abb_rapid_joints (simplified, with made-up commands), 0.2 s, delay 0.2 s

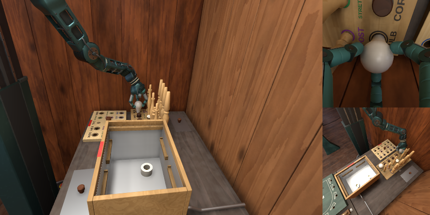R joints -50 26 45 -43 -56 -85, 429 335 83, 7 17 -98, -93 36 0, 48, tips 0 -31 152, 28 16 152, -29 16 152. Torso joints 827. Base. Camera 436 -673 557, 13 89 -44, 99 -10 8
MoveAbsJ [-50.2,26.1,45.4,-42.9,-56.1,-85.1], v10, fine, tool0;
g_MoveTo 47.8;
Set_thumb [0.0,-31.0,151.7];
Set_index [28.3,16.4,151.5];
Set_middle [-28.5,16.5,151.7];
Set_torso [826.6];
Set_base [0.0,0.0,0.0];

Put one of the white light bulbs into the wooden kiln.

MoveAbsJ [-50.3,22.9,57.3,-39.6,-62.7,-91.6], v300, fine, tool0;
g_MoveTo 33.0;
Set_thumb [0.0,-19.3,147.5];
Set_index [12.5,7.0,145.3];
Set_middle [-12.5,7.0,145.3];
